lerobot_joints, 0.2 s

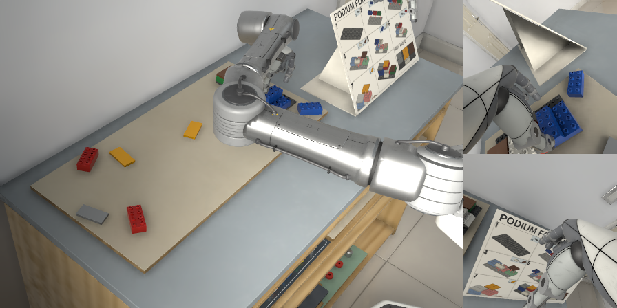R joints 83 60 -40 101 -109 100 -128, 610 -177 300, 0 0 -100, 100 0 0, 104, tips 9 -10 133, 25 112 135, 7 113 135, -11 113 131. L joints 76 51 -64 92 103 -59 -23, 697 107 87, -1 -1 -100, -25 97 0, 46, tips 11 -6 134, 16 -89 135, 7 -49 68, -12 -47 60. Torso joints 575. Base. Camera -295 985 979, 60 -45 -66, -54 -84 9
{"right_j1.pos": 83.3, "right_j2.pos": 60.4, "right_j3.pos": -40.4, "right_j4.pos": 101.0, "right_j5.pos": -108.6, "right_j6.pos": 99.7, "right_j7.pos": -128.0, "right_grip.pos": 100, "right_thumb_x.pos": 8.8, "right_thumb_y.pos": -10.0, "right_thumb_z.pos": 133.1, "right_index_x.pos": 24.9, "right_index_y.pos": 112.2, "right_index_z.pos": 134.9, "right_middle_x.pos": 6.5, "right_middle_y.pos": 112.7, "right_middle_z.pos": 135.3, "right_ring_x.pos": -11.4, "right_ring_y.pos": 113.1, "right_ring_z.pos": 131.3, "left_j1.pos": 75.8, "left_j2.pos": 51.2, "left_j3.pos": -64.4, "left_j4.pos": 92.3, "left_j5.pos": 102.6, "left_j6.pos": -58.8, "left_j7.pos": -23.4, "left_grip.pos": 45, "left_thumb_x.pos": 11.4, "left_thumb_y.pos": -6.4, "left_thumb_z.pos": 133.7, "left_index_x.pos": 16.1, "left_index_y.pos": -89.3, "left_index_z.pos": 134.9, "left_middle_x.pos": 6.9, "left_middle_y.pos": -48.6, "left_middle_z.pos": 68.1, "left_ring_x.pos": -11.5, "left_ring_y.pos": -46.8, "left_ring_z.pos": 60.4, "t1.pos": 575.4, "forward.pos": 0.0, "left.pos": 0.0, "turn_left.pos": 0.0}

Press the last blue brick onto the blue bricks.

{"right_j1.pos": 83.3, "right_j2.pos": 60.4, "right_j3.pos": -40.5, "right_j4.pos": 101.0, "right_j5.pos": -108.6, "right_j6.pos": 99.6, "right_j7.pos": -128.0, "right_grip.pos": 100, "right_thumb_x.pos": 8.8, "right_thumb_y.pos": -9.9, "right_thumb_z.pos": 133.1, "right_index_x.pos": 24.9, "right_index_y.pos": 112.2, "right_index_z.pos": 134.9, "right_middle_x.pos": 6.5, "right_middle_y.pos": 112.7, "right_middle_z.pos": 135.4, "right_ring_x.pos": -11.4, "right_ring_y.pos": 113.0, "right_ring_z.pos": 131.4, "left_j1.pos": 76.8, "left_j2.pos": 49.1, "left_j3.pos": -62.3, "left_j4.pos": 92.3, "left_j5.pos": 106.9, "left_j6.pos": -63.6, "left_j7.pos": -30.7, "left_grip.pos": 51, "left_thumb_x.pos": 10.7, "left_thumb_y.pos": -3.3, "left_thumb_z.pos": 133.7, "left_index_x.pos": 16.1, "left_index_y.pos": -97.0, "left_index_z.pos": 134.9, "left_middle_x.pos": 6.9, "left_middle_y.pos": -47.7, "left_middle_z.pos": 73.6, "left_ring_x.pos": -11.5, "left_ring_y.pos": -45.5, "left_ring_z.pos": 66.3, "t1.pos": 575.4, "forward.pos": -0.1, "left.pos": 0.0, "turn_left.pos": 0.0}
